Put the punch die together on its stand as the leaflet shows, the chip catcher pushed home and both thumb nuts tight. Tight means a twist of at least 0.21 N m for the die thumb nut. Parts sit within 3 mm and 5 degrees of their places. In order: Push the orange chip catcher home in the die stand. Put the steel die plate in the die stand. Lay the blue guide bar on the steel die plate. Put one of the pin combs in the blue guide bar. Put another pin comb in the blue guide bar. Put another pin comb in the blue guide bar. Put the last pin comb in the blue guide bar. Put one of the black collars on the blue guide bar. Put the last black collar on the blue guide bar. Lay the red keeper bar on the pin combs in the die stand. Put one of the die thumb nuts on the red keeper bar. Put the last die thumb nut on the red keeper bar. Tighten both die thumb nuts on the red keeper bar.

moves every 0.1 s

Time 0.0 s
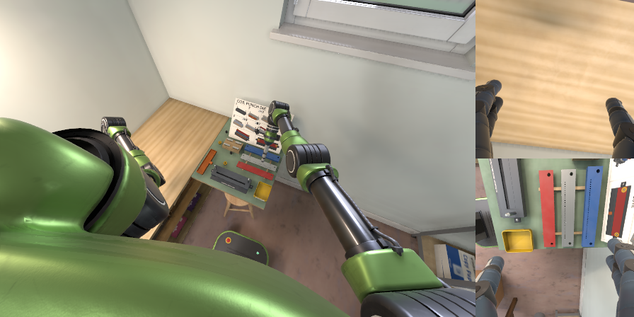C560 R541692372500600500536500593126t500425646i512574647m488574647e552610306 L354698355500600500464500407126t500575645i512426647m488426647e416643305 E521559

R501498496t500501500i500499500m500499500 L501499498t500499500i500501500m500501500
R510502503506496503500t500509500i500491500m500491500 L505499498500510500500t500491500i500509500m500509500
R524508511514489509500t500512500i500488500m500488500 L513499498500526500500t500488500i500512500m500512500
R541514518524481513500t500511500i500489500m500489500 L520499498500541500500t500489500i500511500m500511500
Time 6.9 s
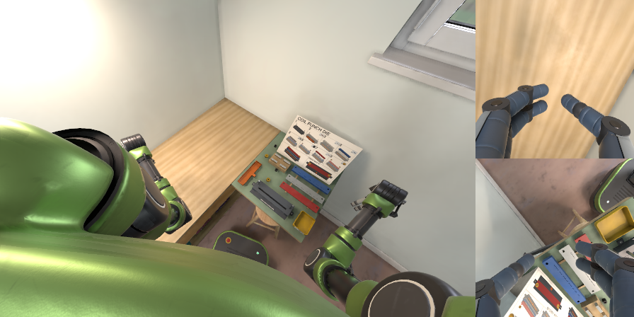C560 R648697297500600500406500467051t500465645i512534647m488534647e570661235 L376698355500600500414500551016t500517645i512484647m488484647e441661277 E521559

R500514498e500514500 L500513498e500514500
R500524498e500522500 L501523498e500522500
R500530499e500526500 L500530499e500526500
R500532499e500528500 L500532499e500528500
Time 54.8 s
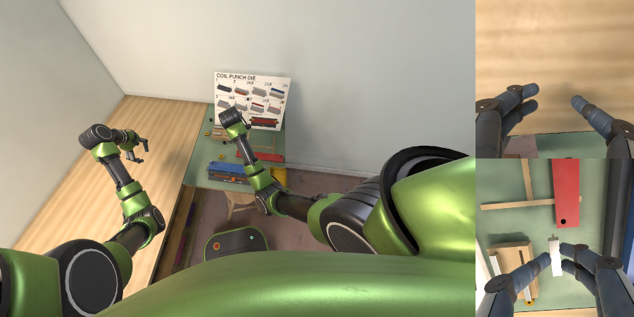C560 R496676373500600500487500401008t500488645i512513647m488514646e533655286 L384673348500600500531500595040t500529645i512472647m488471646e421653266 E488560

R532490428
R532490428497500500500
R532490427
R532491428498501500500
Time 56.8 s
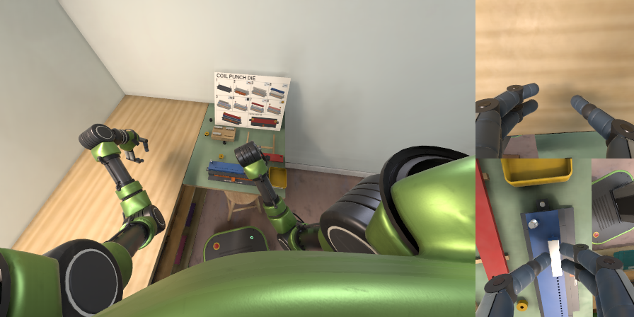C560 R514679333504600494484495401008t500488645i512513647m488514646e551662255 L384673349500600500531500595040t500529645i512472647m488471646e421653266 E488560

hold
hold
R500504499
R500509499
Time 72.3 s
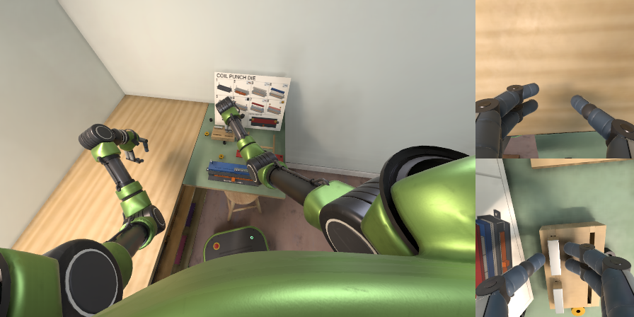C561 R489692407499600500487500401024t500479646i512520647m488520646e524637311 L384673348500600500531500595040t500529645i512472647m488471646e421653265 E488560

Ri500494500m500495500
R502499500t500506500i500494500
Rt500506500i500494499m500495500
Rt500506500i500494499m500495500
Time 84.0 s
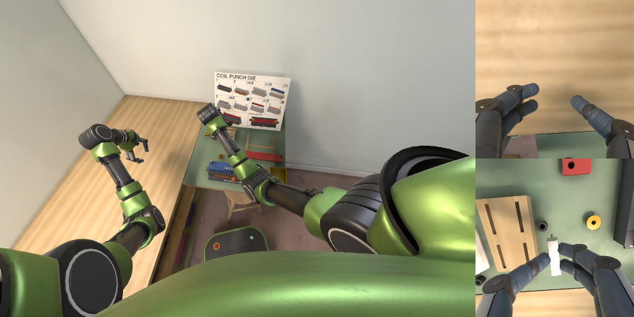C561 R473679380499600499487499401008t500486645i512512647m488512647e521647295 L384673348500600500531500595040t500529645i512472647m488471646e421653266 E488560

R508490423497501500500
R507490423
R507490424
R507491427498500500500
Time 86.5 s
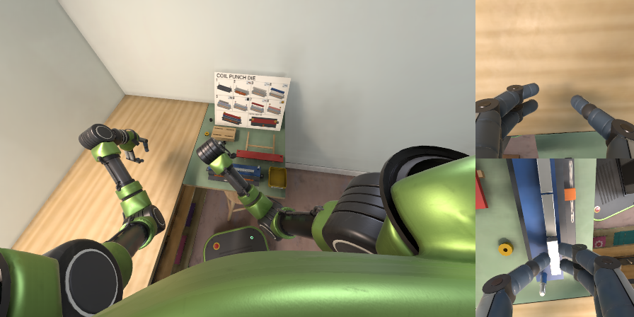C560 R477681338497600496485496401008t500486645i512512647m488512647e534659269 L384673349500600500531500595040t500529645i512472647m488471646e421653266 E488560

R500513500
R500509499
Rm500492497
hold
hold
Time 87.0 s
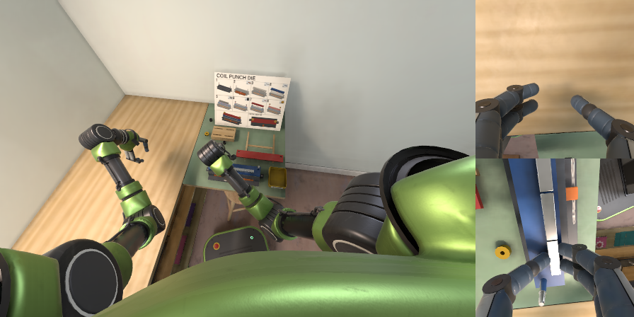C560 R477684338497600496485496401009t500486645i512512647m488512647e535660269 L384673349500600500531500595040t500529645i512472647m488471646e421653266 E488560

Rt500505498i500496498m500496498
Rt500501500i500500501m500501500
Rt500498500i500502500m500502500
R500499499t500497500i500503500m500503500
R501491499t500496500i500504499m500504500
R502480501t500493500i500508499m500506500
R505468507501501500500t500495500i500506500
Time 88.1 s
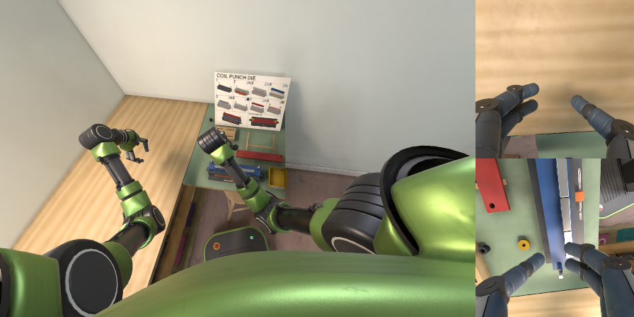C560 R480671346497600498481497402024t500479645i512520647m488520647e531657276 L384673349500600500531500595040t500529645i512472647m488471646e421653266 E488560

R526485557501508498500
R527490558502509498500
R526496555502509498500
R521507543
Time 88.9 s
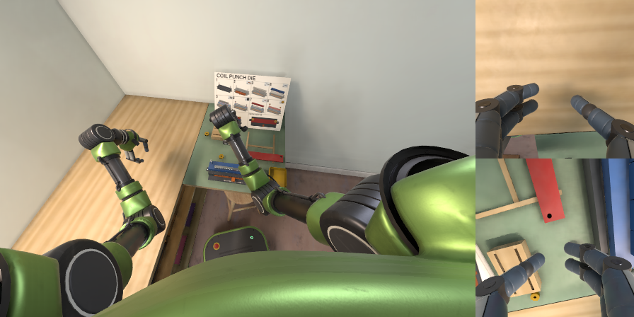C561 R491672371500600499469499405024t500479645i512520647m488520647e529652289 L384673349500600500531500595040t500529645i512472647m488471646e421653266 E488560

hold
R501500499
hold
B500500499
B497497490
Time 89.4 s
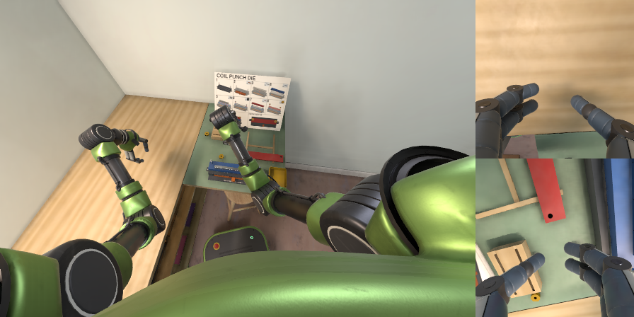C561 R491673371500600500469500405024t500479645i512520647m488520647e529653289 L384673349500600500531500595040t500529645i512472647m488471646e421653266 E488560

B492492473
B487487456
B484483444
B483482439
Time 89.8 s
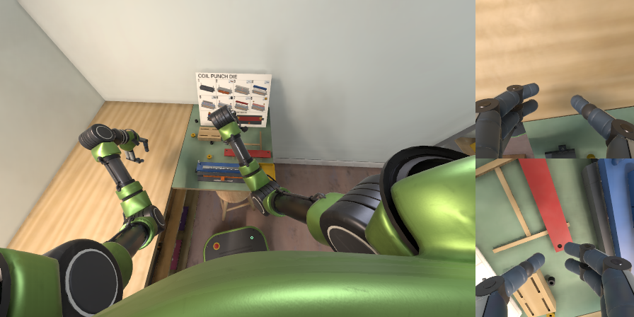C561 R492673371500600500469500405024t500479645i512520647m488520647e530653288 L385673348500600500531500595040t500529645i512472647m488471646e422653265 E488560

B483483442
B486486452
B491491468
B497496485
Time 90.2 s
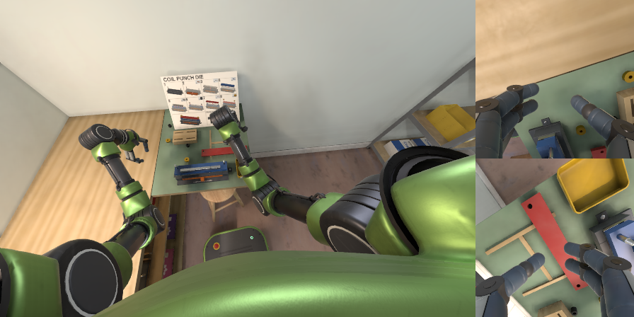C560 R490672372500600500469500405024t500479645i512520647m488520647e527653289 L383672349499600500531500595040t500529645i512472647m488471646e419653266 E488560

B505496486
B515491472
B523484454
B528479443
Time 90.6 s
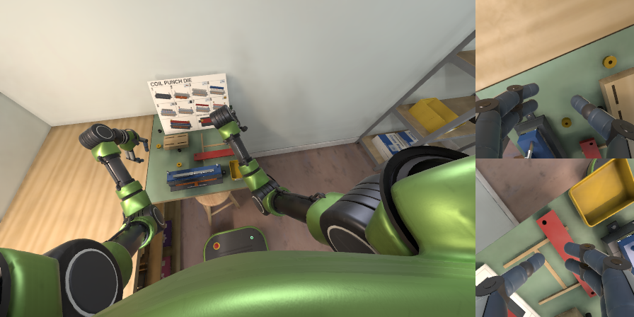C560 R492672373501600500469500405024t500479645i512520647m488520647e531653291 L385673350500600500531499595040t500529645i512472647m488471646e423653268 E488560

B529477439
B527479443
B522484455
B513491472
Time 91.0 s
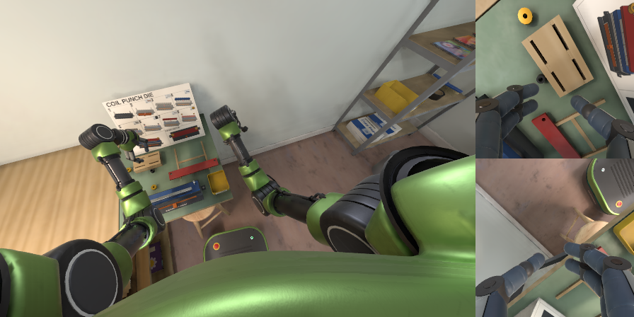C561 R491673370500600499469499405024t500479645i512520647m488520647e528653287 L383672348499600499531501595040t500529645i512472647m488471646e420653264 E488560

hold
hold
hold
hold
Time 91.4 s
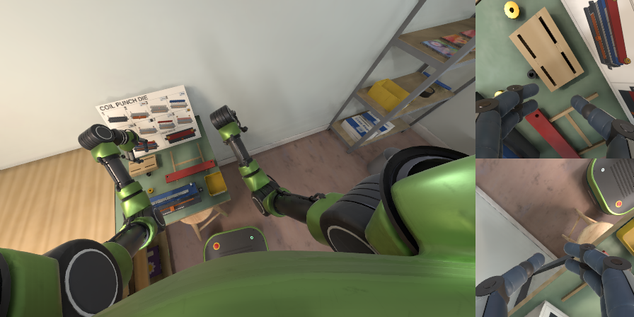C560 R491672371500600500469500405024t500479645i512520647m488520647e529653289 L384672349500600500531500595040t500529645i512472647m488471646e422653266 E488560

hold
hold
hold
hold
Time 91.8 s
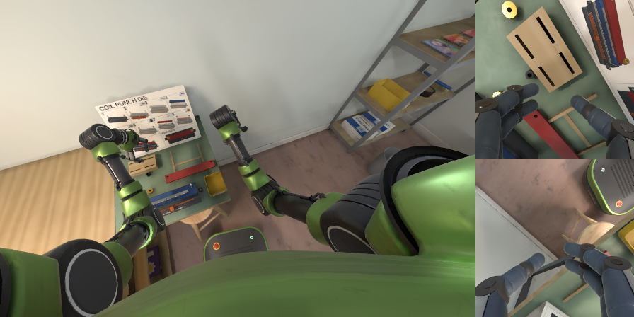C561 R491673371500600500469500405024t500479645i512520647m488520647e529653288 L384673348500600500531500595040t500529645i512472647m488471646e421653265 E488560

hold
hold
hold
hold
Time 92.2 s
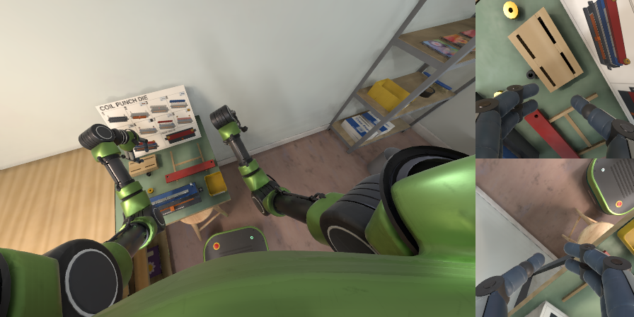C560 R491673371500600500469500405024t500479645i512520647m488520647e529653289 L384673349500600500531500595040t500529645i512472647m488471646e421653266 E488560

hold
E501500
E514500
E541500
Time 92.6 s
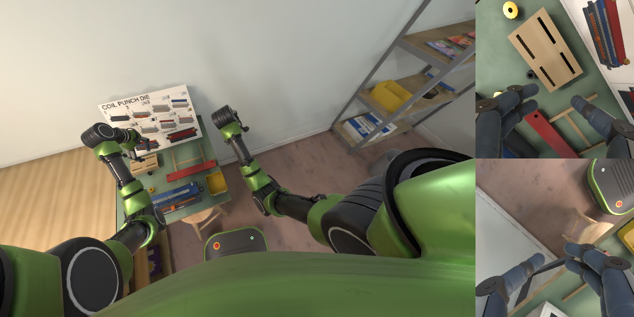C560 R495673372500600500467500406024t500479645i512520647m488520647e530653288 L387673352500600500534500594040t500529645i512472647m488471646e422653268 E490560

E575500
E604500
E620500
E617500
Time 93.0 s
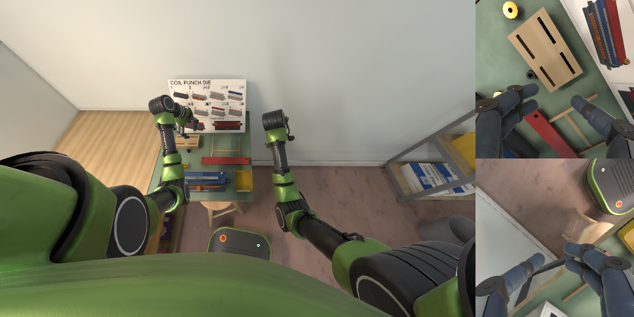C561 R554673361500600500431500428024t500479645i512520647m488520647e551653270 L447673388500600500570500572040t500529645i512472647m488471646e444653297 E514560

E596500
E562500
hold
hold
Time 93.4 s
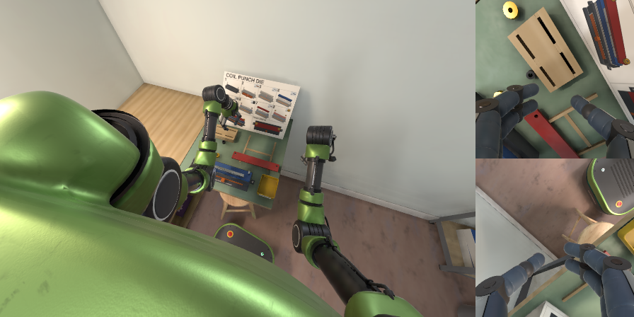C561 R587673342500600500414500449024t500479645i512520647m488520647e560653255 L491673396500600500586500551040t500529645i512472647m488471646e464653309 E530560

hold
hold
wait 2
L493497511500494499500t500497500i500504500m500503500
L485495525499488499500t500496500i500505500m500505500
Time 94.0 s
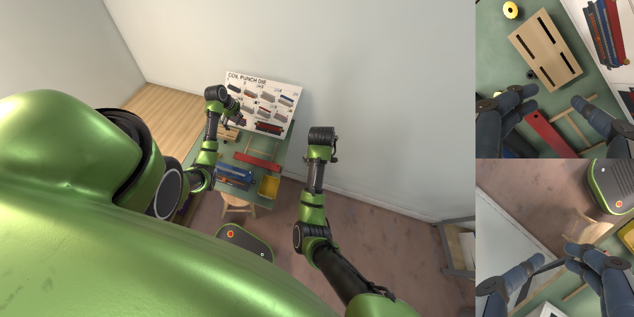C561 R588673341500600500413500450024t500479645i512520647m488520647e560653254 L492672397500600500586500551039t500529645i512472647m488472646e464653310 E530560

L475492541499481498500t500496500i500505500
L469490552498476498500t500499500i500501500m500501500
L465489558498473497500t500494499i500505499m500504499
L464488561498472497500t500498500i500502500m500502500
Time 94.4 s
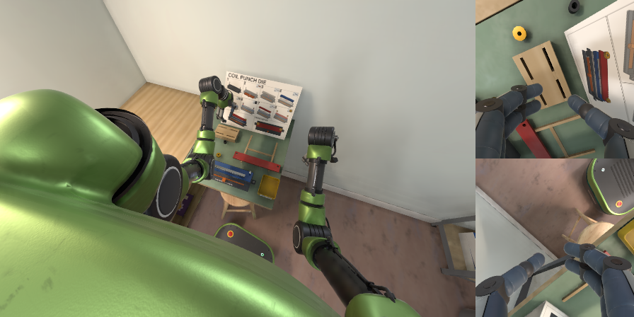C561 R588673341500600500413500450024t500479645i512520647m488520647e560653254 L484670411503600498572500569031t500525645i512477647m488476646e462647320 E530560

L463491561498469497500t500495499i500505499m500504499
L464496561498467497500t500501501i500499501m500501501
L466510556499471498500i500499500
L471525549500479499500
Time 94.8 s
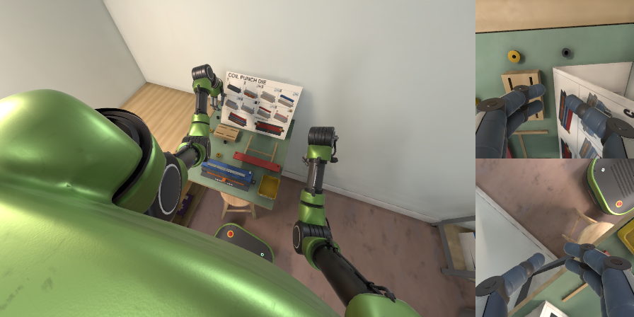C561 R588673341500600500413500450024t500479645i512520647m488520647e560653254 L472669431507600496545501589027t500523645i512479647m488478647e459636334 E530560

L480543533501488500500
L489553517501494500500
L495551505
L499541500
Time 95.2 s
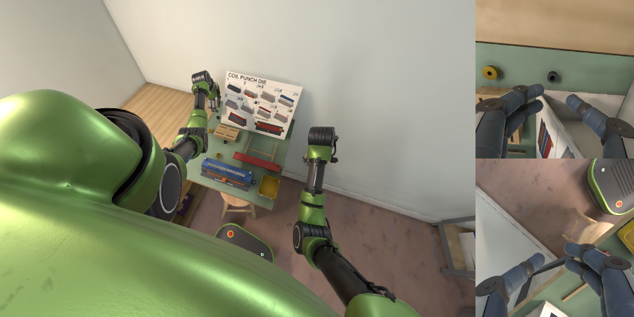C561 R588673341500600500413500450024t500479645i512520647m488520647e560653254 L467684440508600496535501594028t500523646i512478646m488478647e457631338 E530560

L500526499
hold
hold
L501500498
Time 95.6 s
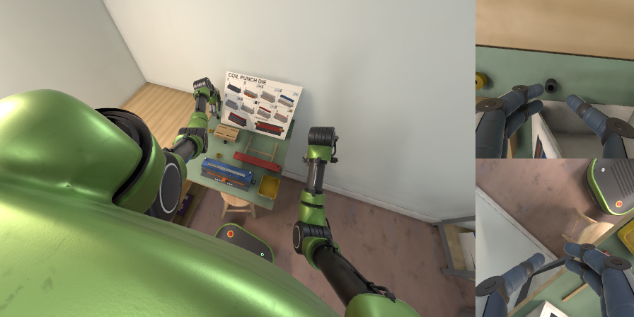C561 R588673341500600500413500450024t500479645i512520647m488520647e560653254 L467691440508600497535500594028t500523646i512478646m488478647e457631338 E530560

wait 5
L501498498
hold
hold
hold
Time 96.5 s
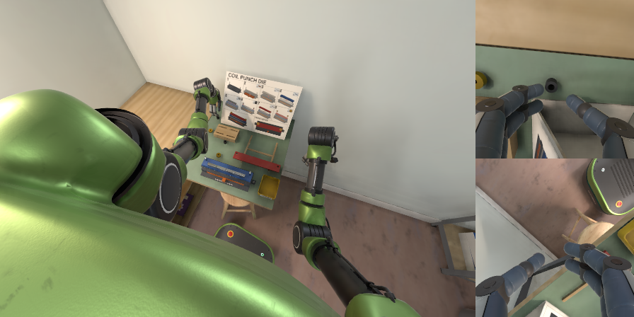C561 R588673341500600500413500450024t500479645i512520647m488520647e560653254 L467691440508600497535500594028t500523646i512478646m488478647e457631338 E530560

L499506496
L498513494
L498519494
L499519496
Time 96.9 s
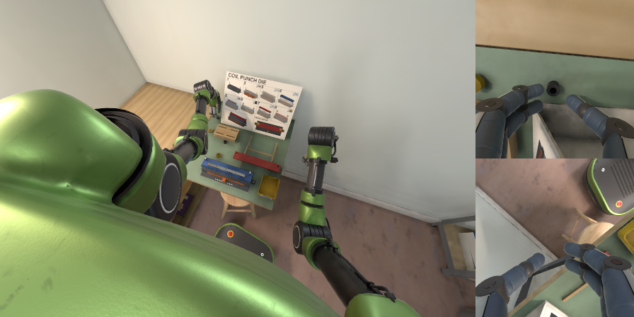C561 R588673341500600500413500450024t500479645i512520647m488520647e560653254 L467694439508600497535500594028t500523646i512478646m488478647e457632337 E530560

L500516498
L500512498
L500507498
hold
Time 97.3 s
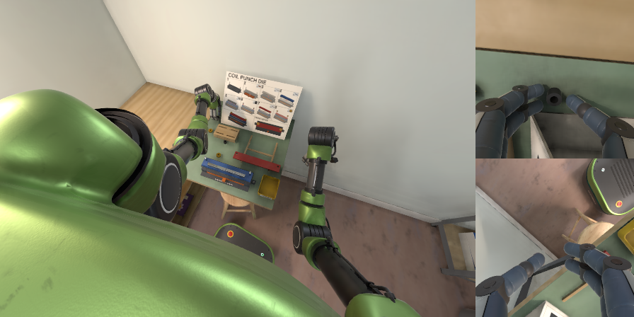C561 R588673341500600500413500450024t500479645i512520647m488520647e560653254 L467699438508600497535500594028t500523646i512478646m488478647e457632337 E530560

hold
hold
hold
L501498499t500494500i500505500m500506500
hold
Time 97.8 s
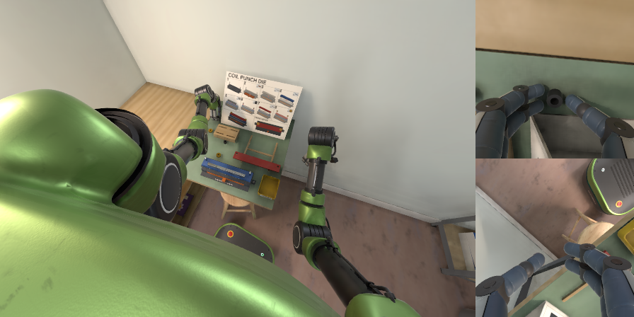C561 R588673341500600500413500450024t500479645i512520647m488520647e560653254 L467699438508600497535500594024t500521646i512480646m488480647e457632337 E530560

Lm500506500
L500498499t500494500i500505500m500506500
L500498499t500494500i500505500m500506500
Lt500494500m500506500
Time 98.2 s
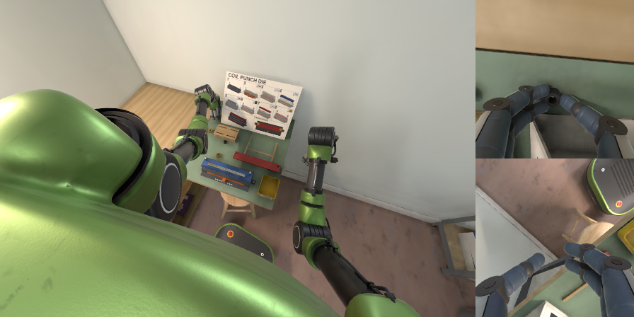C561 R588673341500600500413500450024t500479645i512520647m488520647e560653254 L467699439508600497535500594012t500515646i512485647m488486647e457632338 E530560

Lt500498499i500501500m500502499
Lt500496498i500503499m500504498
Lt500492496i500506498m500506497
Lt500490496i500508497m500508497
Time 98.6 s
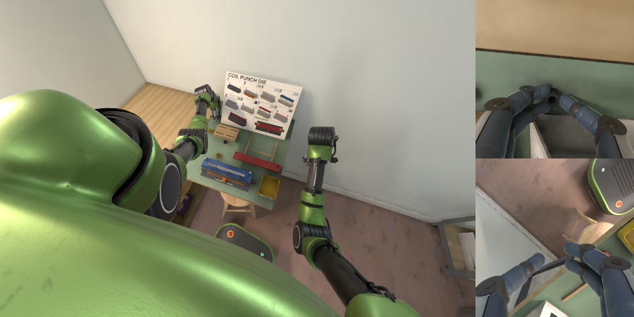C561 R588673341500600500413500450024t500479645i512520647m488520647e560653254 L467699439508600497535500594010t500513645i512485647m488487647e457632338 E530560

L500496498
L500492498m500508497
L500482497
L500473493i500508497
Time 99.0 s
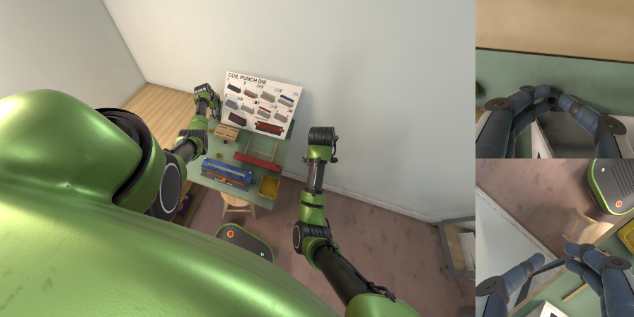C561 R588673341500600500413500450024t500479645i512520647m488520647e560653254 L467696438508600497535500594009t500513645i512486647m488488647e457632337 E530560

L499469476500504501500
L497470457500507501500
L495474440500510501500
L495477432499511501500
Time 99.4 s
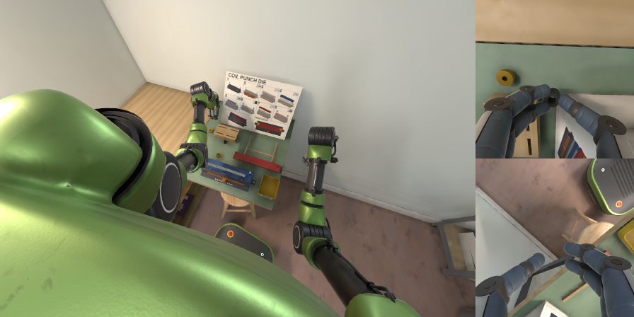C561 R588673341500600500413500450024t500479645i512520647m488520647e560653254 L466687426507600497541500591009t500513645i512486646m488488647e457641327 E530560

L494479428499512501500
L494479427499512502500
L494480427499513502500
L495479428498513502500
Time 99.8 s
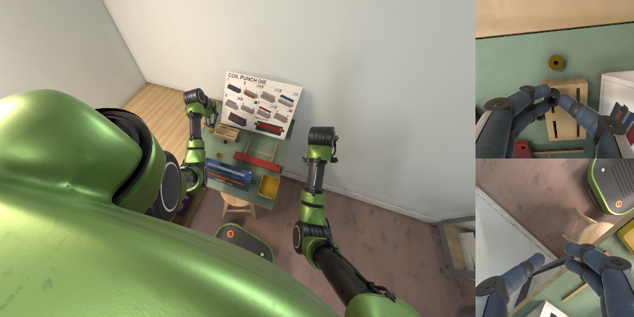C561 R588673341500600500413500450024t500479645i512520647m488520647e560653254 L464681404505600497553500585009t500513645i512486646m488488647e456652311 E530560

L495480428498513501500
L494479428498512501500
L494480428498512501500
L494480428499512501500
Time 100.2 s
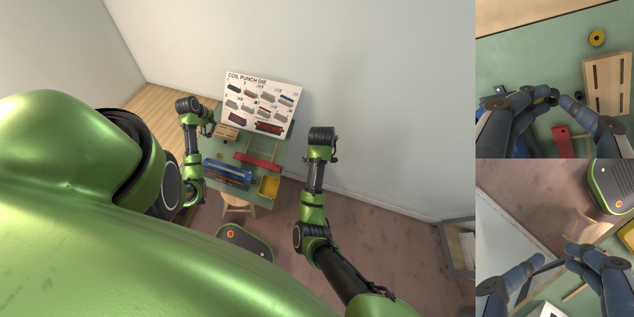C561 R588673341500600500413500450024t500479645i512520647m488520647e560653254 L462675381503600495564502577009t500513645i512486646m488488647e456658296 E530560

L495480428499512501500
L494480428499512502500
L495482429498512502500
L495487435498512502500
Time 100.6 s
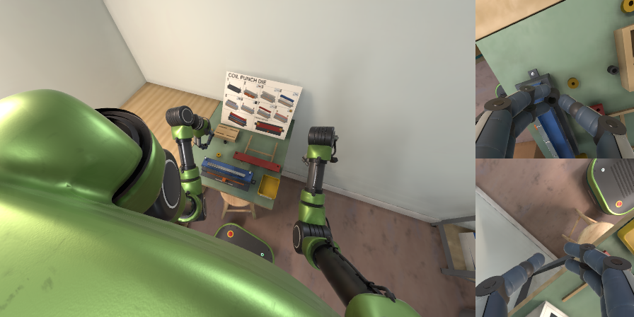C560 R588673341500600500413500450024t500479645i512520647m488520647e560653255 L460669359500600495573503568009t500513645i512486646m488488647e456661281 E530560

L496500453
L498511473
L499513488499502500500
hold
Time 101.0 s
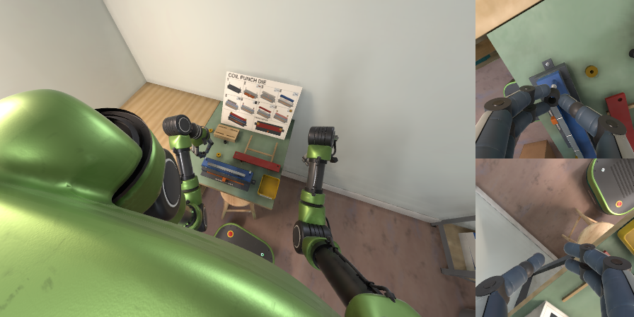C560 R588673341500600500413500450024t500479645i512520647m488520647e560653255 L459671351499600494577505564009t500513645i512486646m488488647e458662272 E530560

L500504498
hold
hold
hold
L501501498
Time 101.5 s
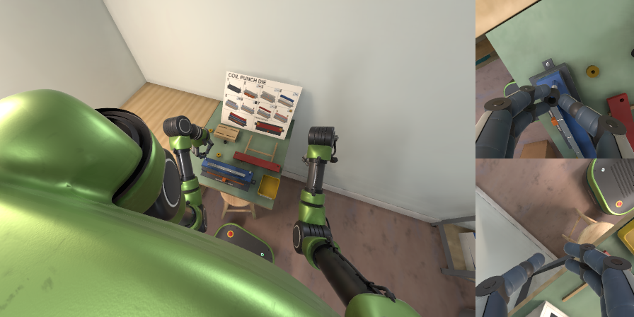C560 R588673341500600500413500450024t500479645i512520647m488520647e560653255 L459672350499600494577505564009t500513645i512486646m488488647e458662271 E530560

L501503498
L501505498
L501506498
L500506499
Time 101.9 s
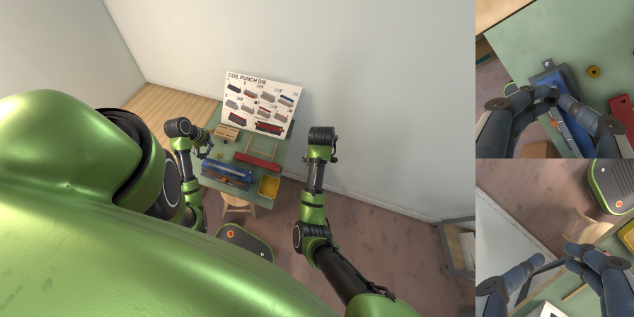C560 R588673341500600500413500450024t500479645i512520647m488520647e560653255 L459674350499600494577505564009t500513645i512486646m488488647e458662270 E530560

L500506499
hold
hold
hold
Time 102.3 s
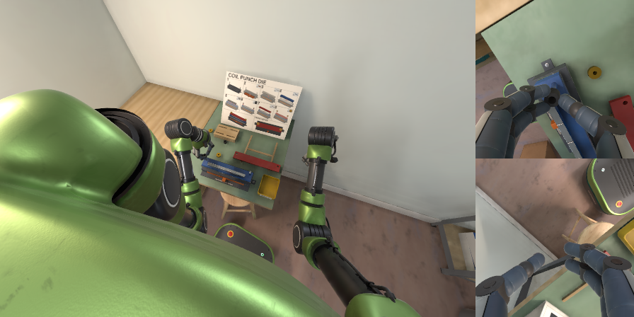C560 R588673341500600500413500450024t500479645i512520647m488520647e560653255 L459675350499600494577505564009t500513645i512486646m488488647e458662269 E530560

hold
Lt500492497i500509496
hold
hold
L500500499
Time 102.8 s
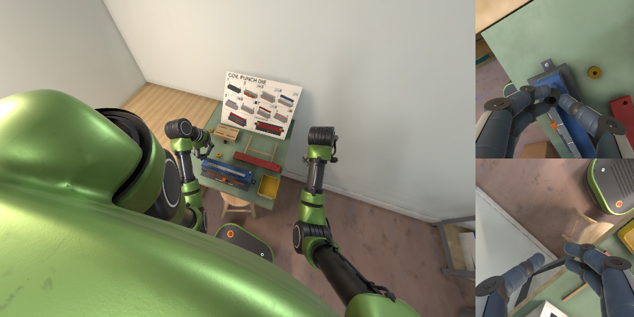C560 R588673341500600500413500450024t500479645i512520647m488520647e560653255 L459675350499600494577505564009t500513645i512486646m488488647e458662269 E530560

hold
hold
L500504499
L500509499
L500513499
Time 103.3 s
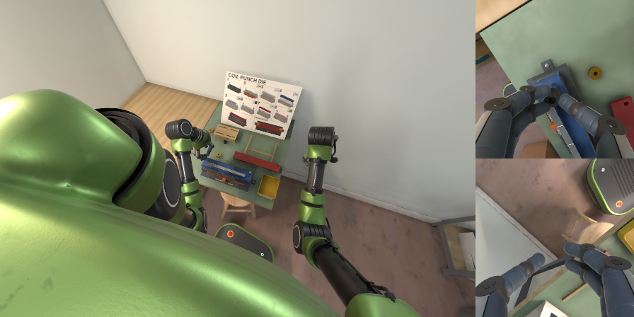C560 R588673341500600500413500450024t500479645i512520647m488520647e560653255 L459677350499600493577505564009t500513645i512486646m488488647e458662268 E530560

L500515499
L500515498
L500514499
L500510499
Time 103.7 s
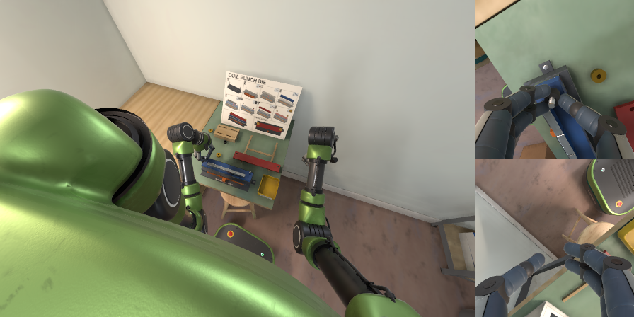C560 R588673341500600500413500450024t500479645i512520647m488520647e560653255 L459681350499600493577505564009t500513645i512486646m488488646e458662266 E530560

hold
L500502499
hold
hold
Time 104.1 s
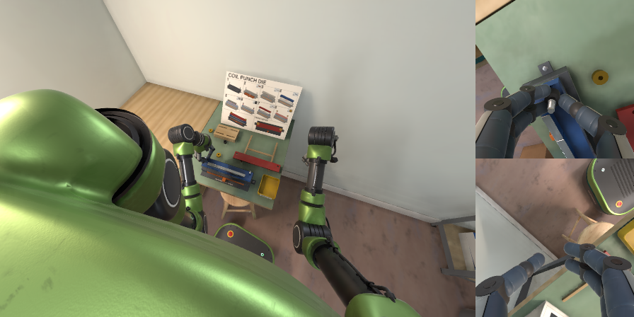C560 R588673341500600500413500450024t500479645i512520647m488520647e560653255 L459683350499600494577505564009t500513645i512486646m488488646e459662265 E530560

hold
Lt500494498i500506498m500505498
L500499499500499500500t500498499i500502499m500502499
Lt500501500i500499500m500499500
L500497499t500502500i500498500m500498500
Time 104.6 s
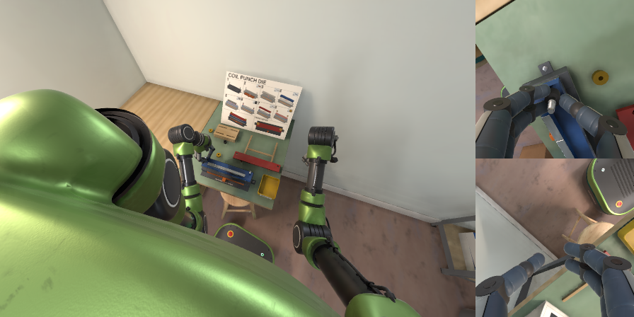C560 R588673341500600500413500450024t500479645i512520647m488520647e560653255 L459683350499600493577505564011t500514645i512486646m488488647e459662265 E530560

L500489499t500503500i500497500m500497500
L500479499t500504500i500496500m500496500
L500472499t500506500i500494500m500492500
L500471499i500496500m500494500
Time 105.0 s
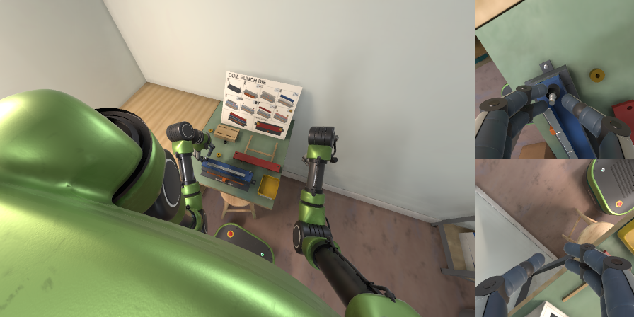C560 R588673341500600500413500450024t500479645i512520647m488520647e560653255 L459678350499600494576505564019t500518645i512481646m488483647e458662267 E530560

L500479499
hold
L500495498t500501500
hold
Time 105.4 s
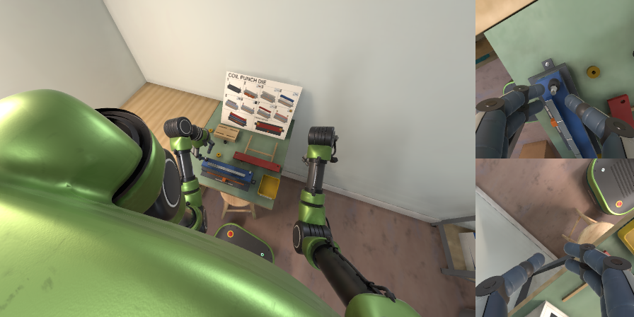C560 R588673341500600500413500450024t500479645i512520647m488520647e560653255 L459673350499600494576505564025t500522645i512479646m488479647e458662270 E530560

hold
L500499499
R500499499
R500495499e500495501 L500495499e500495501
R500487499e500487501 L500487499e500488500
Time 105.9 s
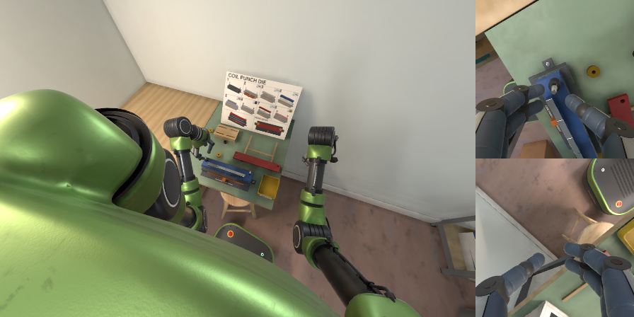C560 R588673341500600500413500450024t500479645i512520647m488520647e560653255 L459673350499600493576505564026t500522645i512479646m488479647e458663270 E530560

R500477499e500479501 L500477499e500479501
R500469499e501473502 L500468499e499474503
R500466498e501471502 L500466499e499472504
R500467498e501471502 L500467499e500472503
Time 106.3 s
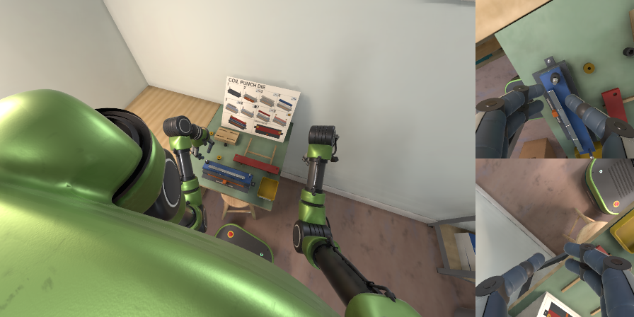C560 R588671341500600500413500450024t500479645i512520647m488520647e560653255 L459671350499600494576505564026t500522645i512479646m488479647e458663271 E530560

R500469499e500471501 L500469499e500472502
R500471499e500471501 L500471499e500472500
R500474499e500472500 L500474499e500471498
R500481499e500475498 L500481498e501474496
